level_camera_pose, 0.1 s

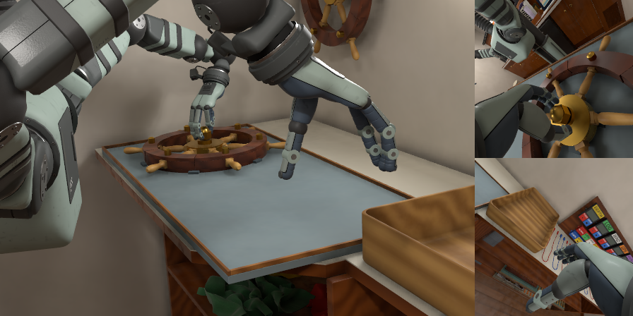R 85 197 660, 0 100 1, 98 0 20, 81, tips 13 -10 103, 18 89 104, 3 90 105, -11 90 102. L -103 370 1566, 0 100 0, 44 0 90, 42, tips 12 -12 104, 20 -67 105, 5 -67 105, -8 -34 53. Base. Camera 438, -2 27 96, 100 7 0
R521549415500600501598500520081t500500500i500500500m500500500r500500500 L474592642500600500544500590042t500500500i500500500m500500500r500500500 B500500500

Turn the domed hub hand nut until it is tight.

L474592642500600500498500600041i500501500r500500502
